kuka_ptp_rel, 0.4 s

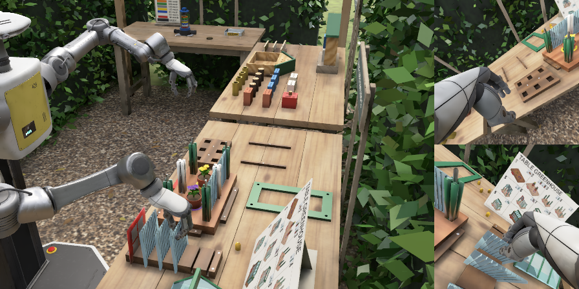R joints 55 62 -59 106 44 -69 67, 713 -304 120, 0 0 -100, 99 -11 0, 1, tips 17 41 135, 24 57 135, 6 58 136, -11 56 132. L joints 29 99 -29 127 72 -54 45, 560 440 240, 1 -1 -100, -100 9 -1, 42, tips 14 -22 134, 25 -80 135, 6 -80 135, -11 -80 132. Torso joints 673. Base. Camera 976 -1226 926, -14 86 -48, 99 15 -1

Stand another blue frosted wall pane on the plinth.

R: PTP_REL {A1 0.64, A2 0.42, A3 0.42, A4 0.53, A5 0.88, A6 -0.75, A7 -0.20}
R: GRIP(0.0)
R: SET_thumb({thumb_x 0.6, thumb_y 2.9, thumb_z -1.3})
R: SET_index({index_x -0.3, index_y -1.9, index_z -0.3})
R: SET_middle({middle_x 0.1, middle_y -1.0, middle_z -0.4})
R: SET_ring({ring_x 0.0, ring_y 0.0, ring_z -0.8})
L: PTP_REL {A1 -0.06, A2 0.07, A3 0.01, A4 0.02, A5 0.01, A6 0.08, A7 0.01}
